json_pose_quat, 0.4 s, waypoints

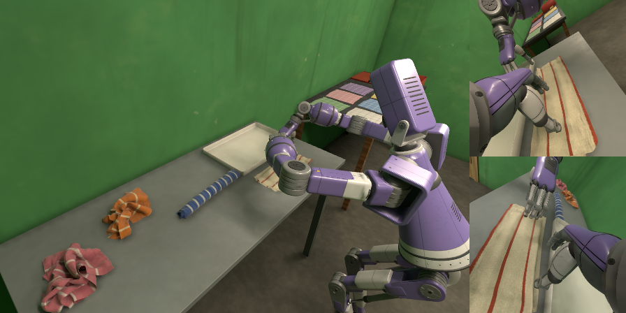R 628 -101 923, 0 2 -100, 20 98 2, 79, tips 15 0 124, 21 93 125, 4 94 125, -13 94 121. L 537 62 923, 1 -2 -100, -28 96 -2, 79, tips 15 1 125, 21 -93 126, 4 -93 126, -13 -94 122. Base. Camera 20 1061 1702, 53 -64 -56, -75 -66 5
{"right": {"position": [0.628, -0.101, 0.923], "rotation": [0.001, 0.103, 0.995, 0.011], "gripper": 0.079, "thumb": [0.015, 0.000, 0.124], "index": [0.021, 0.093, 0.125], "middle": [0.004, 0.094, 0.125], "ring": [-0.013, 0.094, 0.121]}, "left": {"position": [0.537, 0.062, 0.923], "rotation": [0.001, -0.141, 0.990, -0.012], "gripper": 0.079, "thumb": [0.015, 0.001, 0.125], "index": [0.021, -0.093, 0.126], "middle": [0.004, -0.093, 0.126], "ring": [-0.013, -0.094, 0.122]}, "base": [0.000, 0.000, 0.000]}

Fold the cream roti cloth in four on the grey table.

{"right": {"position": [0.625, -0.021, 0.887], "rotation": [-0.002, -0.042, 0.999, 0.004], "gripper": 0.080, "thumb": [0.015, -0.001, 0.124], "ring": [-0.013, 0.095, 0.121]}, "left": {"position": [0.527, -0.019, 0.887], "rotation": [-0.001, -0.049, 0.999, -0.004], "middle": [0.004, -0.094, 0.126]}}
